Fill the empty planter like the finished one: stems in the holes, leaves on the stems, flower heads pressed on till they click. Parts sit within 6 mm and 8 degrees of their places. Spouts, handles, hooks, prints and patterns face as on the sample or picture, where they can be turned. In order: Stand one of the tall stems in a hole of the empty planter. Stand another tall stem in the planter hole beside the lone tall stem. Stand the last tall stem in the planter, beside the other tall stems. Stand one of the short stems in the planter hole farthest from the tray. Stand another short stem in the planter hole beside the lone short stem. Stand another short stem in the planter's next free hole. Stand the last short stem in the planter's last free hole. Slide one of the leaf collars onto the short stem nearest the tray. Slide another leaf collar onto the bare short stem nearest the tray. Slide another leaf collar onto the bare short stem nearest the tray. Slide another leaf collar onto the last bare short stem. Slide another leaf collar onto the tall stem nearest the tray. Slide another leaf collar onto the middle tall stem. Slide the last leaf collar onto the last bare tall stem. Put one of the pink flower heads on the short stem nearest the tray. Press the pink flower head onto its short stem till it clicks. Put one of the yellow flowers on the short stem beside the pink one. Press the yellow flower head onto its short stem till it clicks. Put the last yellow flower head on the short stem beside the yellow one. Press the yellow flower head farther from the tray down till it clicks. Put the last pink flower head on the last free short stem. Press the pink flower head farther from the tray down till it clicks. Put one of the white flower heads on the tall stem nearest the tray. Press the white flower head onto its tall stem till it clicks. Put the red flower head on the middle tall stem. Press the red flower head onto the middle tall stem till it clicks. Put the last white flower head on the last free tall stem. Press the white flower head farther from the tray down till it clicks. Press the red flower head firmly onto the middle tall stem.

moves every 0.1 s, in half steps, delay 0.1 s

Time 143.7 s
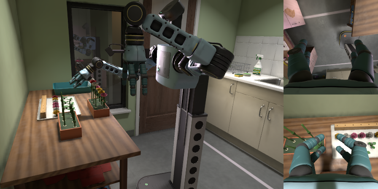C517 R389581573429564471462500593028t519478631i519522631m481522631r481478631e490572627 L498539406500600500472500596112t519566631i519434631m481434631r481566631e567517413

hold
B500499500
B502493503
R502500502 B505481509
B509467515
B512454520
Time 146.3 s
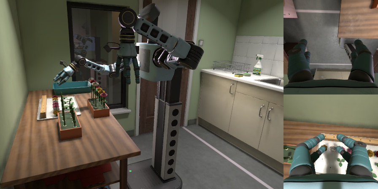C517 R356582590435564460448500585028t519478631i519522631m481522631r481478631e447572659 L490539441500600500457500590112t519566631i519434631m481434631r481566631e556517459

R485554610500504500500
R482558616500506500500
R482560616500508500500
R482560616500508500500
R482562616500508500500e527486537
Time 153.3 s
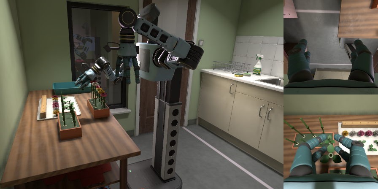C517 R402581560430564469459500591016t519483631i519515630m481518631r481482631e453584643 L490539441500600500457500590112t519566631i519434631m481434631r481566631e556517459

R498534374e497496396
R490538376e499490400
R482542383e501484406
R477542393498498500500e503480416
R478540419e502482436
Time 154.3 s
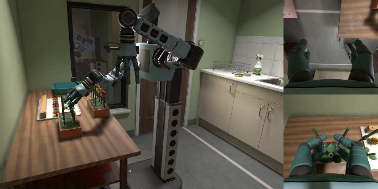C517 R398595519430564468458500591016t519483631i519515630m481518631r481482631e453580609 L490539441500600500457500590112t519566631i519434631m481434631r481566631e556518459

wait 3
R500498504
hold
R500498504
hold
hold
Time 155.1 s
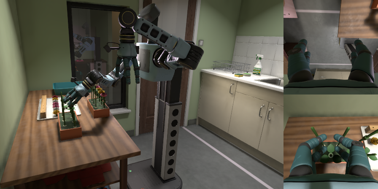C517 R398595519430564468458500591016t519483631i519515630m481518631r481482631e453580610 L490539441500600500457500590112t519566631i519434631m481434631r481566631e556518459

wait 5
R502502504
R504506504
R504512504500498500500
R504516504
R502522504
R502528502
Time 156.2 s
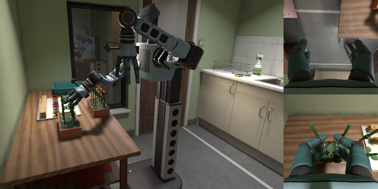C517 R398598520431564467457500590016t519483631i519515630m481518631r481482631e453580610 L490539441500600500457500590112t519566631i519434631m481434631r481566631e556518459

R500536502
R500544502
R500546502
R502546502
R502532504
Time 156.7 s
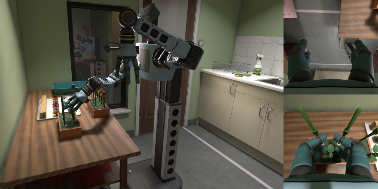C517 R398606519431564467457500590016t519483631i519515630m481518631r481482631e455582611 L490539441500600500457500590112t519566631i519434631m481434631r481566631e556518459

hold
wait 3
Rt500499500i500502500m500500499r500500499
Rt500497500i500505501m500502500r500498500
Rt500495500i500507501m500504500r500496500
hold
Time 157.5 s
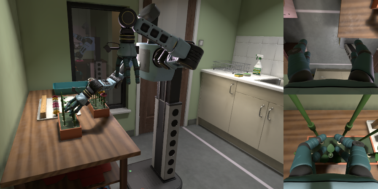C517 R398610520431564467457500590020t519481631i519517630m481519631r481481631e456583612 L490539441500600500457500590112t519566631i519434631m481434631r481566631e556518459

hold
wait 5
R502498500
Re494494498
hold
R500498504
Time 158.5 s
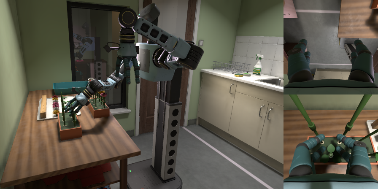C517 R399609519431564467457500590028t519478631i519522631m481522631r481478631e456583611 L490539441500600500457500590112t519566631i519434631m481434631r481566631e556518459

R500498504
hold
R502490502
R502478502
R502460502
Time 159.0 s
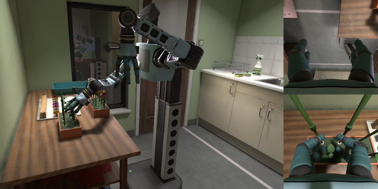C517 R398609519431564467457500590028t519478631i519522631m481522631r481478631e455582612 L490539441500600500457500590112t519566631i519434631m481434631r481566631e556517459

R500440504
R510432514
R523432533
R536440563i500501500e495510544
R539446593e496516570
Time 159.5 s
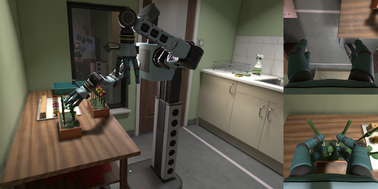C517 R400598521431564467457500590028t519478631i519522631m481522631r481478631e454582612 L490539441500600500457500590112t519566631i519434631m481434631r481566631e556517459

R532452617502502496500e495516586
R518458631e497512594
R502462636504502494500e497506598
R486468636504502494500e497498602
R474472635504502492500e497490602
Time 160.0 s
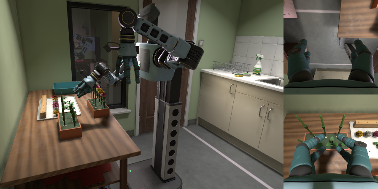C517 R405587545432566467457501590029t519478631i519523631m481522631r481478631e453585631 L490539441500600500457500590112t519566631i519434631m481434631r481566631e556517459

R462480635504502492500e499482604
R452486635504502492500
R444492632504502492500
R438500630506502492500
R434506624506500492500e513462588
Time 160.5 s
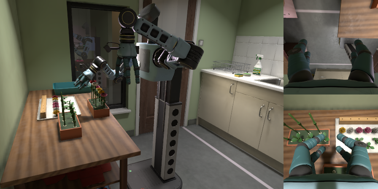C517 R397583573436570469458501591029t519478631i519523631m481522631r481478631e454581654 L490539441500600500457500590112t519566631i519434631m481434631r481566631e556518459

R430514620504500492500e516460581
R426520618504502492500e516462571
R424528616504502492500e516468557
R423536612504502492500e513472544
R423544608504502494500
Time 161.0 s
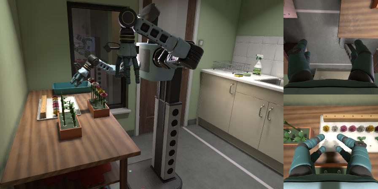C517 R381587599441575472458501591029t519478631i519523631m481522631r481478631e458574671 L490539441500600500457500590112t519566631i519434631m481434631r481566631e556517459

R423552604504502494500
R425560600504502494500
R425568596504502494500
R427574590504502494500
R429582586
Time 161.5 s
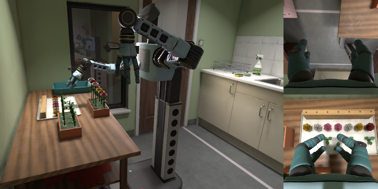C517 R364599621445579474458501591029t519478631i519523631m481522631r481478631e458570675 L490539441500600500457500590112t519566631i519434631m481434631r481566631e556517459

R436590578502500496500
R442596570502500496500
R454590555
R469576539
R483554521
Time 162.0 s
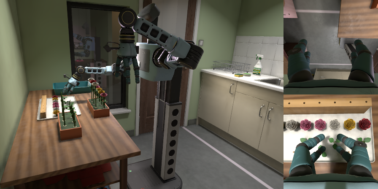C517 R350618638448582475458501591029t519478631i519523631m481522631r481478631e453571669 L490539442500600500457500590112t519566631i519434631m481434631r481566631e556517459

hold
hold
hold
R502500498502500500500
hold
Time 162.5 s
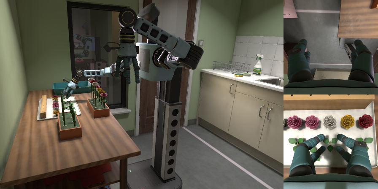C517 R347624640448582475458501591029t519478631i519523631m481522631r481478631e452572667 L490539442500600500457500590112t519566631i519434631m481434631r481566631e556517459

hold
hold
hold
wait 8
R504518498
R504538498
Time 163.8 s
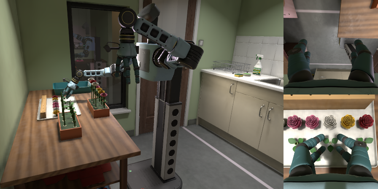C517 R347625640448582476458500591029t519478631i519523631m481522631r481478631e451572666 L490539441500600500457500590112t519566631i519434631m481434631r481566631e556517459

R504550498
R502548500
R502532500
hold
hold
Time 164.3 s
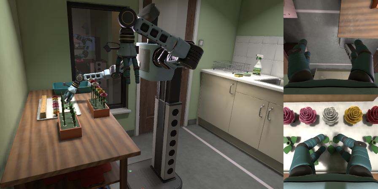C517 R348634640448582476458500591029t519478631i519523631m481522631r481478631e451574663 L490539441500600500457500590112t519566631i519434631m481434631r481566631e556517459

hold
Rt500504500i500495500m500495500r500505500
hold
Rt500504500
Rt500501500m500498499r500503499
Rm500498499
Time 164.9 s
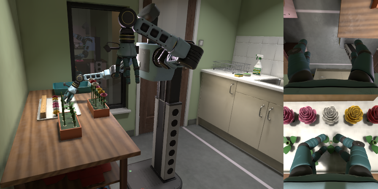C517 R348634640448582476458500591020t519482631i519518631m481518631r481482631e451574663 L490539441500600500457500590112t519566631i519434631m481434631r481566631e556517459

hold
hold
hold
R502494502
R502488502
R502478502
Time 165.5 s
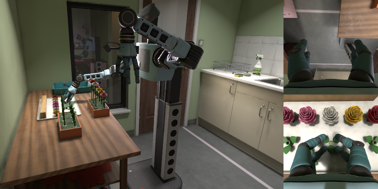C517 R348634640448582476458500591020t519482631i519518631m481518631r481482631e451574663 L490539441500600500457500590112t519566631i519434631m481434631r481566631e556517459

R502468502500502500500
R508444504500512500500
R512422508500522500500e515484538
R518414513500534500500
R521418517500542500500
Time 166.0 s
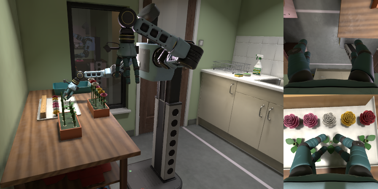C517 R348625640446582479464500593020t519482631i519518631m481518631r481482631e453573667 L490539441500600500457500590112t519566631i519434631m481434631r481566631e556517459

R521426517500546500500
R521432517500546500500
R521438517500546500500
R521440517500546500500
R523440517500548500500
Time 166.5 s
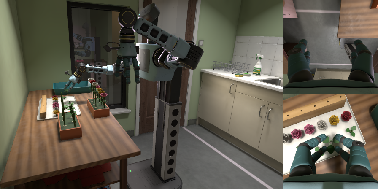C517 R353609644442582497495500600020t519482631i519518631m481518631r481482631e456571672 L490539441500600500457500590112t519566631i519434631m481434631r481566631e556518459

R523440517500548500500
R523438517500548500500
R525436519500548500500
R527430519500546498500e478488491
R529430521500542498500
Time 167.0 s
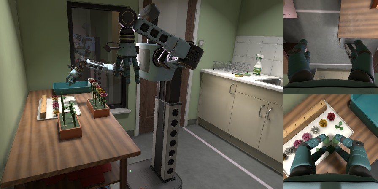C517 R357596648445582517530500595020t519482631i519518631m481518631r481482631e454571671 L490539441500600500457500590112t519566631i519434631m481434631r481566631e556518459

R527434519500532498500
R523444517500522500500
R516464510
hold
hold
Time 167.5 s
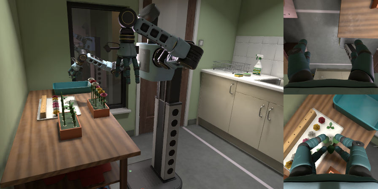C517 R363583652450582529551501586020t519482631i519518631m481518631r481482631e451568671 L490539441500600500457500590112t519566631i519434631m481434631r481566631e556518459

R502498502
hold
hold
B499504502
B498512505
B497521509
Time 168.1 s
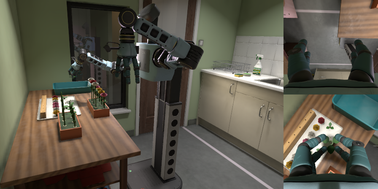C517 R363582652451582529551500586020t519482631i519518631m481518631r481482631e451568670 L490539441500600500457500590112t519566631i519434631m481434631r481566631e557518459

B495529514
B493537518
B492544521
B491551523
R502498500 B489556526
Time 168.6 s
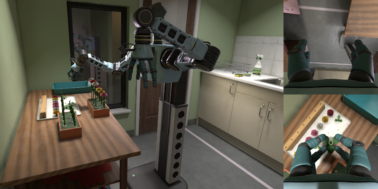C517 R369582629449582526546500589020t519482631i519518631m481518631r481482631e457568653 L508539426500600500452500588112t519566631i519434631m481434631r481566631e573518447

B488560528
B488563530
B488566531
B487568532
B487567532
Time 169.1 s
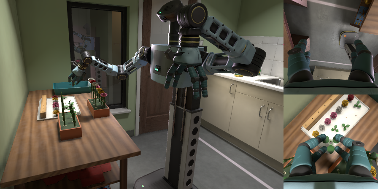C517 R385582587447582521537500593020t519482631i519518631m481518631r481482631e470568619 L544539399500600500443500582112t519566631i519434631m481434631r481566631e607518426

B487566531
B488564530
B488561528
B489556527
B490550524
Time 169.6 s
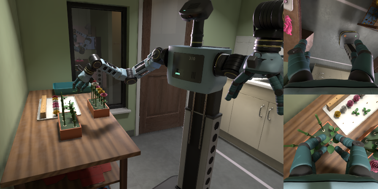C517 R408582542444582515526500596020t519482631i519518631m481518631r481482631e488568584 L587539373500600500434500576112t519566631i519434631m481434631r481566631e646518408

B492544521
B494537517
B495530514
B496522510
B498513506
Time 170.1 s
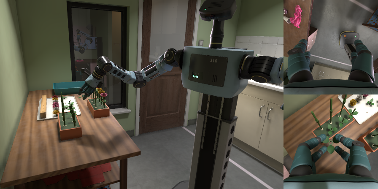C517 R425582515443582511519500598020t519482631i519518631m481518631r481482631e502568563 L616539359500600500429500571112t519566631i519434631m481434631r481566631e672517399

hold
hold
hold
hold
hold
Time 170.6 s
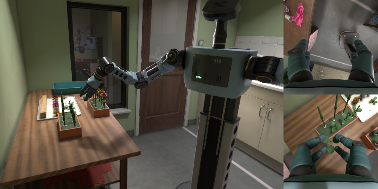C517 R427583512444582510518500598020t519482631i519518631m481518631r481482631e504568560 L619538358500600500428500570112t519566631i519434631m481434631r481566631e675517398

hold
hold
hold
R480512491500510500500
R465524481500522500500
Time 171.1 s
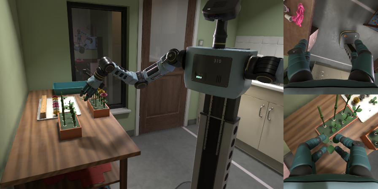C517 R427582512443582510518500598020t519482631i519518631m481518631r481482631e504568560 L620539358500600500428500570112t519566631i519434631m481434631r481566631e676518398

R453534473500536500500
R453536471500542500500
R455536473500544500500
R459534477500544502500
R467536481500536502500
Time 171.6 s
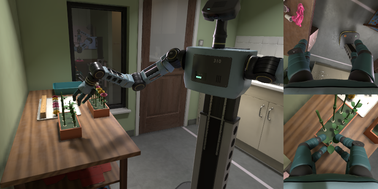C517 R418589507449582524541500591020t519482631i519518631m481518631r481482631e499567545 L619539358500600500428500570112t519566631i519434631m481434631r481566631e676518398

R476534485500524502500
R486524492500512502500
hold
R500502500500502502500
hold
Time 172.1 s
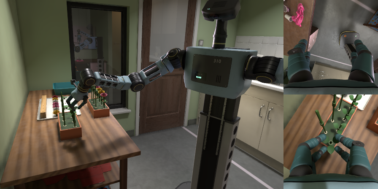C517 R413595504453582533557500582020t519482631i519518631m481518631r481482631e498565534 L619539358500600500428500570112t519566631i519434631m481434631r481566631e676518398

hold
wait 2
R500500504
hold
R500500504
hold
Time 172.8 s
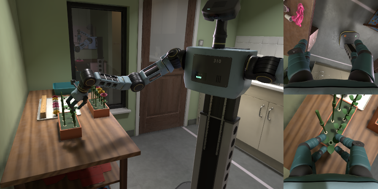C517 R413595504453582533557500582020t519482631i519518631m481518631r481482631e498565534 L619539358500600500428500570112t519566631i519434631m481434631r481566631e676518398

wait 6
R500502502
R500506502500498500500
R498510504
R500512504
R500514504
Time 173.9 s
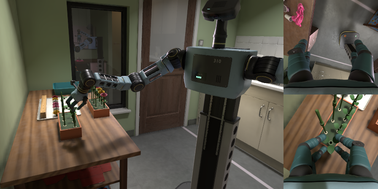C517 R413597504453582533556500583020t519482631i519518631m481518631r481482631e498565534 L619539358500600500428500570112t519566631i519434631m481434631r481566631e676518398

R502516502
R502524502
R502530502
R502538502
R502542502
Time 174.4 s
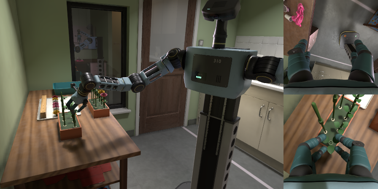C517 R413601504453582533556500583020t519482631i519518631m481518631r481482631e499566533 L619539358500600500428500570112t519566631i519434631m481434631r481566631e676518398

R502542500
R502540502
R502528502
hold
hold
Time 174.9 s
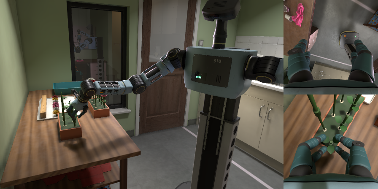C517 R413610504453582533556500583020t519482631i519518631m481518631r481482631e500568533 L619539358500600500428500570112t519566631i519434631m481434631r481566631e676518398

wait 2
Rm500499500r500501500
Rt500498500i500502500m500501500r500499500
Rt500497500i500504500m500503500r500497500
Rt500497500m500504500r500496500
hold
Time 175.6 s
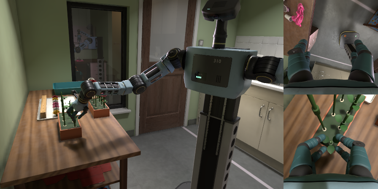C517 R413610504453582532556500583024t519480631i519520631m481520631r481480631e500569533 L619539358500600500428500570112t519566631i519434631m481434631r481566631e676518398

hold
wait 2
R500484502
R500470502e492488506
R502448502
R504436502500498500500
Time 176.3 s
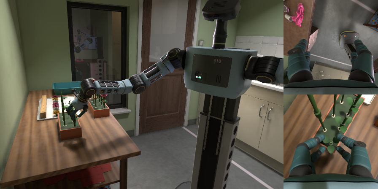C517 R412607504452582533556500583027t519478631i519522631m481522631r481478631e500568533 L619539358500600500428500570112t519566631i519434631m481434631r481566631e676518398

R510436504500490500500
R516448508500478500500t500499500i500501500
R522462511500468500500
R526470513500460498500
R526476511500456498500
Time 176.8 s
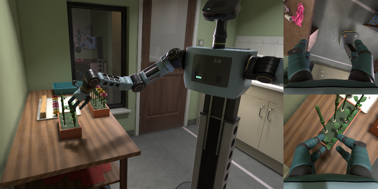C517 R415596505448582526545500590029t519478631i519522631m481522631r481478631e499568540 L619539358500600500428500570112t519566631i519434631m481434631r481566631e676518398

R526478511500454498500
R524480511500454500500
R524480511500454500500e514494568
R526482511500454500500
R528482511498454498500
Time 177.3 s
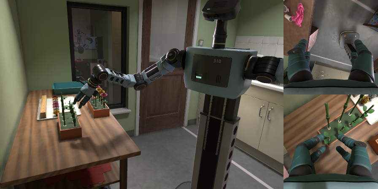C517 R420591507443582507512500599029t519477631i519523631m481522631r481478631e502569554 L619539358500600500428500570112t519566631i519434631m481434631r481566631e675518398

R530484511498456498500
R532484509498458500500
R532484507500466500500
R532486505500476500500
R522490503
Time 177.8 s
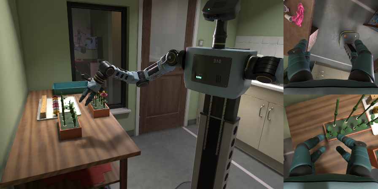C517 R427588508443582489481500598029t519477631i519523631m481522631r481478631e507567567 L619539358500600500428500570112t519566631i519434631m481434631r481566631e675518398

R512496502500494500500
hold
hold
hold
hold
B500496498
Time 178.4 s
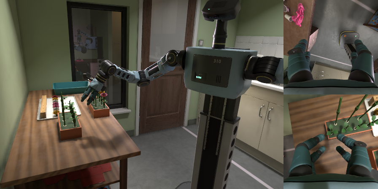C517 R429587508444582487477500597029t519477631i519523631m481522631r481478631e508567569 L619539358500600500428500570112t519566631i519434631m481434631r481566631e675518398

B501489496
B502481493
B503474490
B503467486
B503460483
